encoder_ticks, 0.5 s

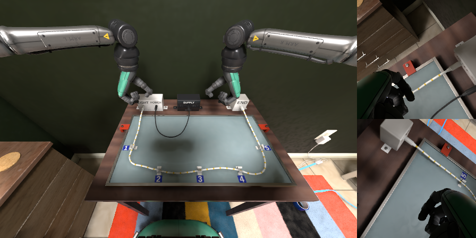R joints 116 40 -100 92 -81 94 -35, 548 -137 140, 4 53 -85, -6 -84 -53, 20, tips 16 23 107, 17 71 107, 7 44 74, -10 40 66, -21 39 60. L joints 121 37 -106 90 -78 93 -34, 547 138 140, 4 -49 -87, 9 -87 49, 20, tips 16 -22 106, 17 -72 107, 7 -44 74, -10 -40 66, -22 -40 59. Torso joints 190. Base. Head 0 35. Camera 171 0 429, 69 0 -72, 0 -100 0
3371,2504,915,3092,1121,3115,1649,20,16,23,107,17,71,107,7,44,74,-10,40,66,-21,39,60,3429,2472,839,3076,1162,3105,1656,20,16,-22,106,17,-72,107,7,-44,74,-10,-40,66,-22,-40,59,190,0,0,2048,2049,2448

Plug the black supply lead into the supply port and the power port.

done
